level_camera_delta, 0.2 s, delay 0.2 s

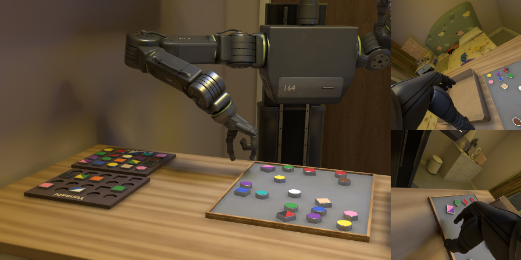R 122 359 1252, 0 100 -1, 98 0 17, 23, tips 12 15 104, 13 64 106, 5 36 62, -8 34 55, -18 33 50. L 423 42 1145, 0 100 0, -5 0 100, 81, tips 13 10 103, 18 -89 104, 3 -90 105, -11 -90 102, -24 -88 86. Base. Camera 415, 0 23 97, 100 -1 0

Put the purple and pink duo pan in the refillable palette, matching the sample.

R549502523501460500501t500500500i500500500m500500500r500500500l500500500 L500500500
